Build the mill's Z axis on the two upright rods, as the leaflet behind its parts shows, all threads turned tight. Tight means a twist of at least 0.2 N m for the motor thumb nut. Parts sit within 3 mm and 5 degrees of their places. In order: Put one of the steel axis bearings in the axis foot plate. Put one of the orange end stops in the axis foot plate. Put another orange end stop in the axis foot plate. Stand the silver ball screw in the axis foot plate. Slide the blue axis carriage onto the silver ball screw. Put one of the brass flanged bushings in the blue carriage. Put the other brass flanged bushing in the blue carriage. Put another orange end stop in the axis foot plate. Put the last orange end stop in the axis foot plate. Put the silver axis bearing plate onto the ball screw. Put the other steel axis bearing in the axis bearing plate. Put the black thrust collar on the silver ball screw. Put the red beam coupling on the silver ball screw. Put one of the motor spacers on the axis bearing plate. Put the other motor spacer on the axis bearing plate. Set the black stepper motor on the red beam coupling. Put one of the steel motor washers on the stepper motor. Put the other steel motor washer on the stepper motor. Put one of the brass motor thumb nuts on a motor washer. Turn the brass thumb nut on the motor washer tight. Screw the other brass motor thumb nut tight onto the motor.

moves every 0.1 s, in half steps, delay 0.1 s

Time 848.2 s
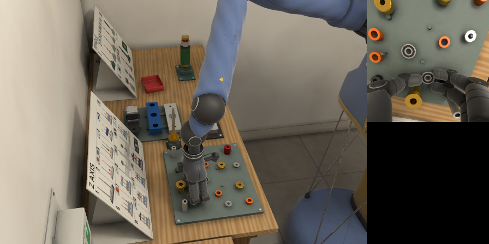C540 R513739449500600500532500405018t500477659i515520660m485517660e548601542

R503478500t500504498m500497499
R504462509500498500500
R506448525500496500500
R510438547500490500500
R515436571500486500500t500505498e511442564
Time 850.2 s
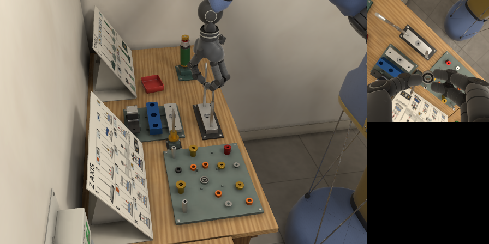C540 R525678526499600499575500434018t500477659i515519660m485517660e575559622

R515446591502480499500
R516476582502476499500
R517524570503474500500e520514550
R510570550504474499500e495530531
R505596524502478499500e472544513
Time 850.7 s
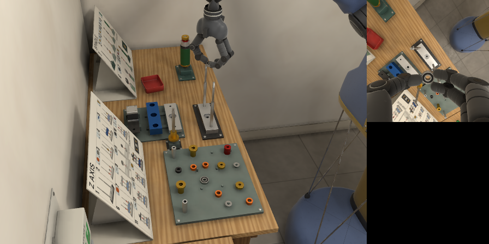C540 R529678547500600500587500452018t500477659i515519660m485517660e583561638

R502606503502482499500e460550503
R503608500501486502500e456552498
R504608499501490502500e456556498
R504608499e455560496
R504606499e456562495
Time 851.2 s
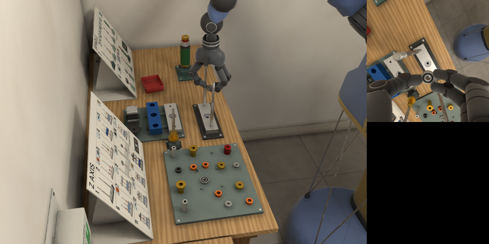C540 R529708548500600501592500462018t500477659i515519660m485517660e571574636

R503600498e459560495
R502582499e465562503
R502556499e474564515
R503530500e484552522
hold
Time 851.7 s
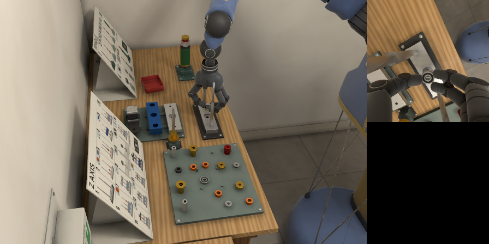C540 R528727548500600500592500462018t500477659i515519660m485517660e563589637

R502498499
hold
hold
hold
R500510497e492532513
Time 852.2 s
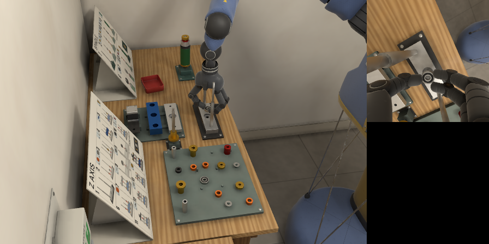C540 R528728548500600500592500462018t500477659i515519660m485517660e563589637

R502522496e484558519
R502530496e483568520
R500526497e485562516
R502520499e491544514
R503510498
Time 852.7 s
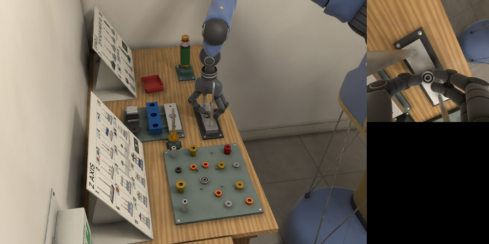C540 R528734547500600500592500462018t500477659i515519660m485517660e559603641

R503506498
R503506498t500504498m500498499
Rt500501500i500498500m500499500
R502502499t500499500i500501500m500501500
Rt500498500i500502500m500503500
